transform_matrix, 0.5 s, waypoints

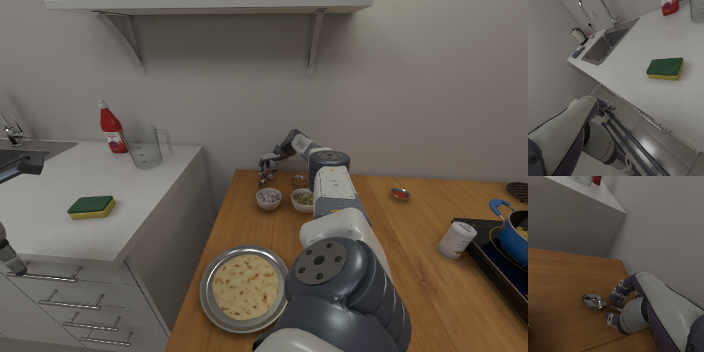R 443 -793 822, 7 16 -98, 98 -21 3, 19, tips 15 30 124, 24 64 125, 6 64 126, -10 40 66, -21 39 60. L 619 -83 1012, 0 0 -100, -100 0 0, 96, tips 15 12 123, 21 -106 124, 4 -106 125, -13 -107 122, -28 -104 102. Base. Head -63 33. Camera 90 -79 1343, 38 -75 -55, -89 -46 0
right matrix: 0.204 0.977 0.068 0.443 0.963 -0.213 0.163 -0.793 0.173 0.032 -0.984 0.822; gripper: 0.019; thumb: 0.015 0.030 0.124; index: 0.024 0.064 0.125; middle: 0.006 0.064 0.126; ring: -0.010 0.040 0.066; little: -0.021 0.039 0.060
left matrix: 0.001 -1.000 -0.001 0.619 -1.000 -0.001 -0.001 -0.083 0.001 0.001 -1.000 1.012; gripper: 0.096; thumb: 0.015 0.012 0.123; index: 0.021 -0.106 0.124; middle: 0.004 -0.106 0.125; ring: -0.013 -0.107 0.122; little: -0.028 -0.104 0.102
base: 0.000 0.000 0.000
head: -1.098 0.577

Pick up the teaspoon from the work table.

right matrix: 0.204 0.977 0.067 0.443 0.963 -0.213 0.163 -0.794 0.173 0.032 -0.984 0.814; thumb: 0.015 0.029 0.124; middle: 0.006 0.063 0.125; little: -0.021 0.040 0.060
